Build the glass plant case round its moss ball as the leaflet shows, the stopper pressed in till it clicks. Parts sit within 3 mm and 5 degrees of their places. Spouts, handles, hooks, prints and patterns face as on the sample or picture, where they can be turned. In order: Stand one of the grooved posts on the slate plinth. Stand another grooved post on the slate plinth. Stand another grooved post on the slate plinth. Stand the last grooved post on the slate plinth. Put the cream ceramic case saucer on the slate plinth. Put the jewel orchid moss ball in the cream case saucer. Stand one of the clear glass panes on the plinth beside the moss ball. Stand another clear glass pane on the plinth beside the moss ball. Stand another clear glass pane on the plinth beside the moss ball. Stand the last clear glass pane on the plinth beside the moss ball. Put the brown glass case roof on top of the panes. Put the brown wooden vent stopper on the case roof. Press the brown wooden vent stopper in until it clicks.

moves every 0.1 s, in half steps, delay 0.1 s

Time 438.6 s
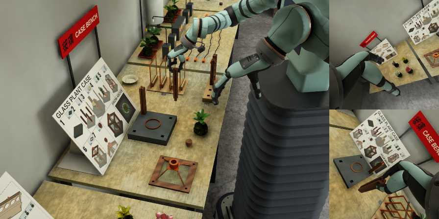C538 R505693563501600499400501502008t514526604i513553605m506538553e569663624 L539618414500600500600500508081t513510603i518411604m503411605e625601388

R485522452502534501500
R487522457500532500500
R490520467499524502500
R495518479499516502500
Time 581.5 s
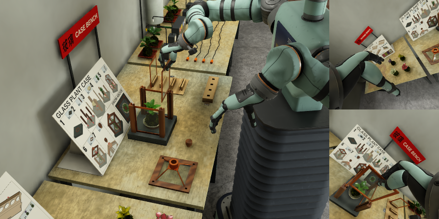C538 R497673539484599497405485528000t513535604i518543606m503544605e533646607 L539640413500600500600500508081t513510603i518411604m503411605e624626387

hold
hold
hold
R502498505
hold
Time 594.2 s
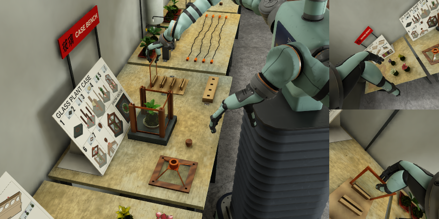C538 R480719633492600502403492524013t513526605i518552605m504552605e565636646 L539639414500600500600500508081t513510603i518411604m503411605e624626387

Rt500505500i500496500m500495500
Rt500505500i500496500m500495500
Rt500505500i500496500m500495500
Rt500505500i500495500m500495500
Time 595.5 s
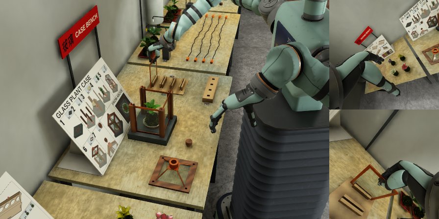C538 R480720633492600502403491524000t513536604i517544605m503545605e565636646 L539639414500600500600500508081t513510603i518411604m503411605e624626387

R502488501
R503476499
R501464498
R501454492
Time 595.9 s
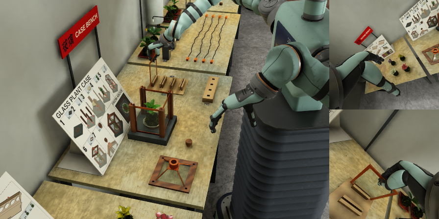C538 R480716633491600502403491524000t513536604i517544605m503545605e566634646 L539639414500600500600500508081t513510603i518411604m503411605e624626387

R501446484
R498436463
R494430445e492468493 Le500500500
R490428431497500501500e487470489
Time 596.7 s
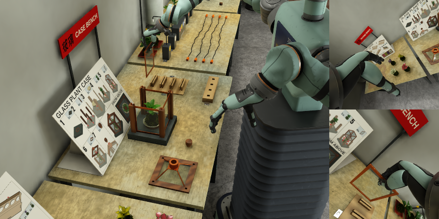C538 R476687608490600500404491525000t513536604i517545605m503544605e562622643 L539639414500600500600500508081t513510603i518411604m503411605e624626388

R490434418
R490448414499500502500
R489464409t507541468i498471480e452488456
R487474402497502503500
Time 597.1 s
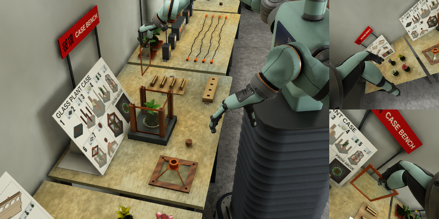C538 R473676589489599500404490526000t513536604i517545605m503544605e553619635 L539639414500600500600500508081t513510603i518411604m503411605e624626388

R487482398
R487482396497500503500
R488478399497502503500
R489478403497502503500
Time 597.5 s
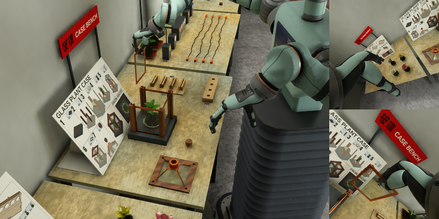C538 R470672566488599498405489528000t513536604i518544605m503544605e541619621 L539640414500600500600500508081t513510603i518411604m503411605e624626388

R491482410
R493492430499500504500
R497502454
R499508478e490502480
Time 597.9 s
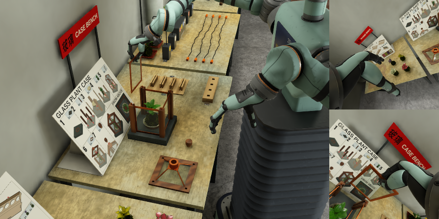C538 R467671549486599497405487528000t513536604i518544605m503544605e534620608 L539640413500600500600500508081t513510603i518411604m503411605e624626388

R501512496e495502490
R503508503
R503502503
R501498503
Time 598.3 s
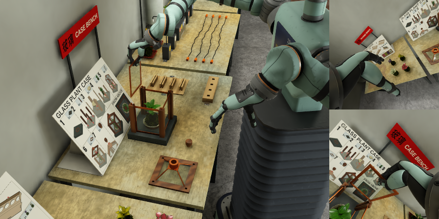C538 R467673548486599497405487528000t513536604i518544605m503544605e533620607 L539639414500600500600500508081t513510603i518411604m503411605e624626387

R501498503
hold
hold
Rt506541469
hold
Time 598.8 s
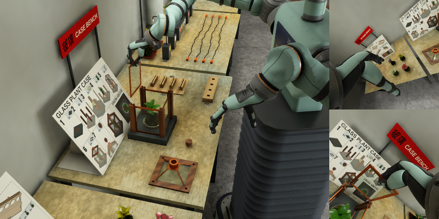C538 R467673548486599497405487528000t513536604i518544605m503544605e533620607 L539640413500600500600500508081t513510603i518411604m503411605e624626387

hold
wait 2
R503496503
R502496505
hold
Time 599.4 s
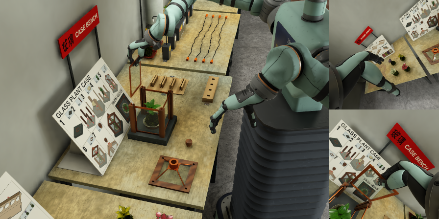C538 R467673548486599497405487528000t513536604i518544605m503544605e534620607 L539640414500600500600500508081t513510603i518411604m503411605e624626387

hold
hold
R504500501
R504504501498500499500
R504510501498498499500
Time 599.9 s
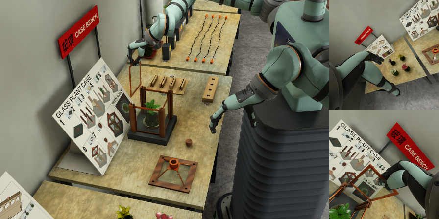C538 R467674548486599497405487528000t513536604i518544605m503544605e533621608 L539640414500600500600500508081t513510603i518411604m503411605e624626387

R502514501
R502514501
R503514503
R503510503
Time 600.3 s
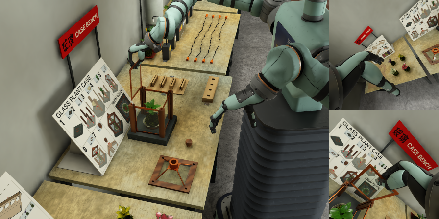C538 R467677548486599496405488527000t513536604i518544605m503544605e533623608 L539640414500600500600500508081t513510603i518411604m503411605e624626387

R503506503
hold
hold
R503496503
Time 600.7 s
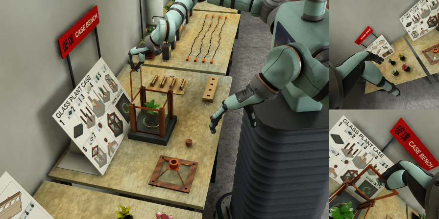C538 R467679548486599496405488527000t513536604i518544605m503544605e533623608 L539640414500600500600500508081t513510603i518411604m503411605e624626387

hold
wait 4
R503498503
R503504503
R502506501
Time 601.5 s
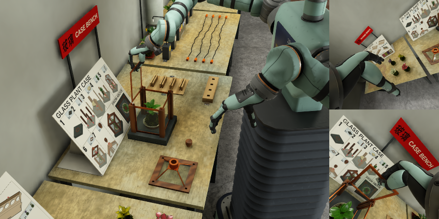C538 R468680549486599496405488527000t513536604i518544605m503544605e533624608 L539640414500600500600500508081t513510603i518411604m503411605e624626387

R502506501
R503504503
R503500503
hold
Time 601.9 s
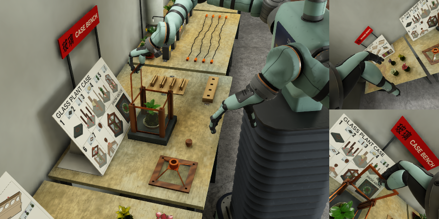C538 R468681548486599496405488527000t513536604i518544605m503544605e533625608 L539640414500600500600500508081t513510603i518411604m503411605e624626387

hold
R503500499501498498500
R501506496503498499500
R500516494507500498500
R499526491510500497500
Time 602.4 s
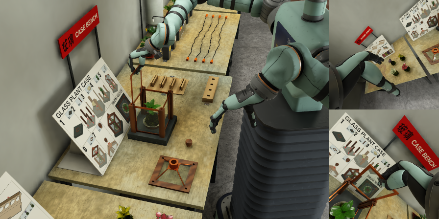C538 R467684547488599499404488526000t513536604i518544605m503544605e532626606 L539640414500600500600500508081t513510603i518411604m503411605e624626387

R498538493t506540470i498470479m502482489
R501550498503500499500
R502558501
R502560501
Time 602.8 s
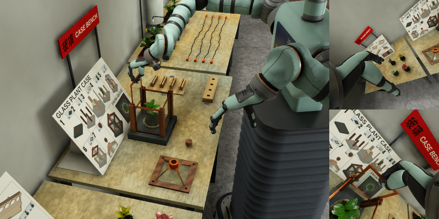C538 R467695546489599502404489526000t513536604i517544605m503544605e530632602 L539640413500600500600500508081t513510603i518411604m503411605e624626387

R503562503
R503560503e498532487
R501548503
R502536501
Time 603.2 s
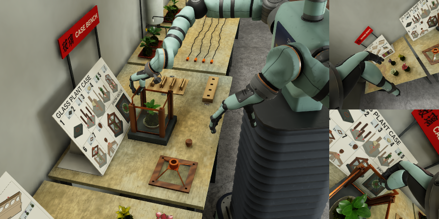C538 R467708546489599502404489526000t513536604i517544605m503544605e530640599 L539639414500600500600500508081t513510603i518411604m503411605e624626387

R504528501
R503518503
R503512503
R501506503
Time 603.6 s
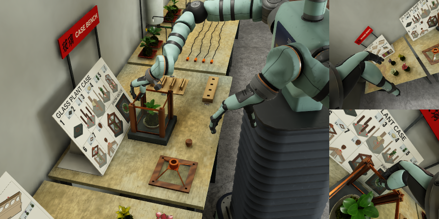C538 R467714546489599502404489526000t513536604i517544605m503544605e530643599 L539640414500600500600500508081t513510603i518411604m503411605e624626387

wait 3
Rt504533480i498476485m501487492
Rt501512495i499491496m500495498
Rt500499500i500501500m500501500
Rt500499500
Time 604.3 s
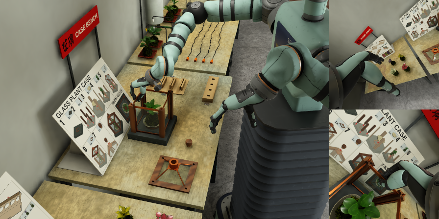C538 R467714546489599502404489526000t513535604i517545605m503545605e530643598 L539640414500600500600500508081t513510603i518411604m503411605e624626387

Rt500499500i500502500m500502500
Rt500499500i500502500m500502500
Rt500494500i500506500m500506500
Rt500493500i500507500
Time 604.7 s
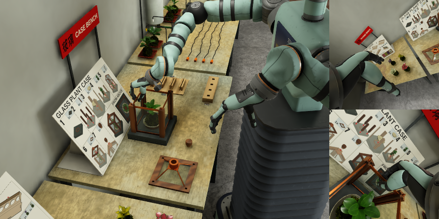C538 R467714546489599502404489526003t513532604i517548605m503547605e530643598 L539640414500600500600500508081t513510603i518411604m503411605e624626387

Ri500505500
Rt500498500i500501500
hold
R504494501
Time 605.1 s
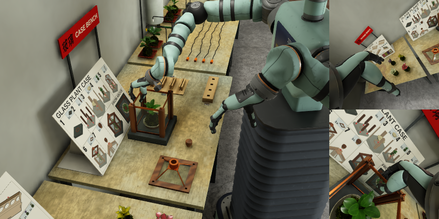C538 R467714546489599502404489526014t513526604i517553605m503552605e530643598 L539640414500600500600500508081t513510603i518411604m503411605e624626387

R502486501
R502472501500498500500
R505462498t500497500i500503500m500503500
R515458482501492498500t500491500i500509500m500509500
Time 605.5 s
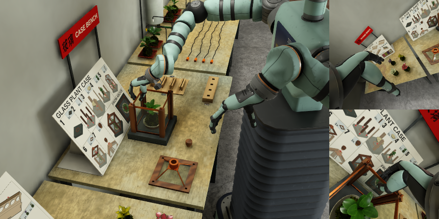C538 R467710546489599502404489525013t513527604i517552605m503552605e530641599 L539640414500600500600500508081t513510603i518411604m503411605e624626387

R523460464499486497500t500486500i500514500m500514500
R533472442499478496500t500485500i500514500m500514500
R543482424500472494500e493486472
R548488415500468494500e492490463
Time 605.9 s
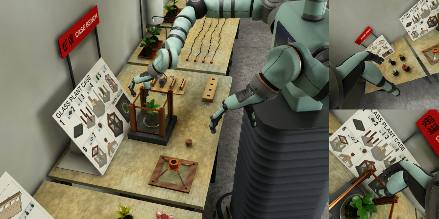C538 R473704535491600501401491512041t513513604i517567605m503567605e529637596 L539640414500600500600500508081t513510603i518411604m503411605e624626387

R549492413498466493500e493498459
R550494411499466491500
R552498412501468492500
R550510416500474494500
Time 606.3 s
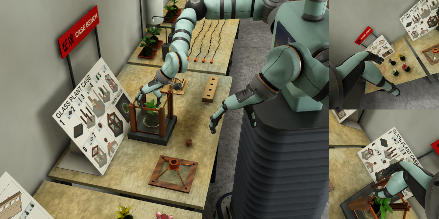C538 R483703515497600500401497486047t513509604i517569605m503569605e528637586 L539640414500600500600500508081t513510603i518411604m503411605e624625387

R548520417499480496500
R545534420
R543546424500496500500
R543552426e516538423
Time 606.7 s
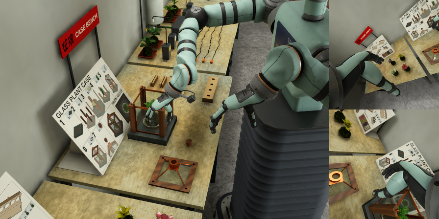C538 R493709496500600500403500475048t513509604i517569605m503569605e529644571 L539640414500600500600500508081t513510603i518411604m503411605e624625388

R543554430e522538425
R538552439497500501500
R530546451
R521540471
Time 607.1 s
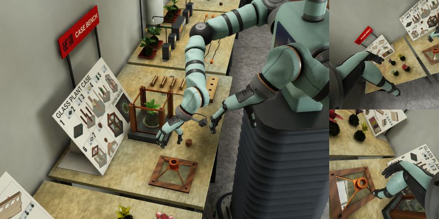C538 R502722481500600500403500474048t513509604i517569605m503569605e534653556 L539640413500600500600500508081t513510603i518411604m503411605e624626388

R510530489
R505518498
R502506501
hold
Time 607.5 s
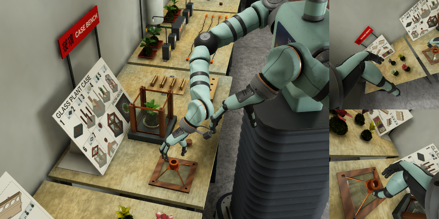C538 R504728477500600500403500474048t513509604i517569605m503569605e536656553 L539640414500600500600500508081t513510603i518411604m503411605e624625388

hold
hold
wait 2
R501502503
R499508502500498500500
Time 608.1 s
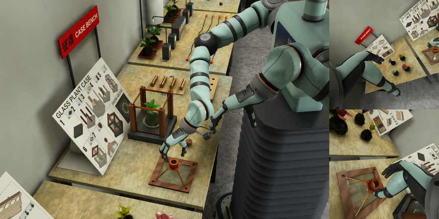C538 R503729477500600500403500474048t513509604i517569605m503569605e536656553 L539640414500600500600500508081t513510603i518411604m503411605e624626388

R500518500
R500528500
R502530501
R501524503
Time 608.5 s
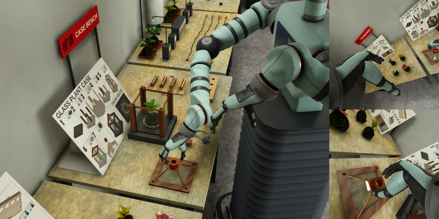C538 R503735477500600500404500473048t513509604i517569605m503569605e538660551 L539640414500600500600500508081t513510603i518411604m503411605e624626388

R501512503
hold
hold
Rt500504500i500497500m500497500
Rt500506500i500495500m500495500
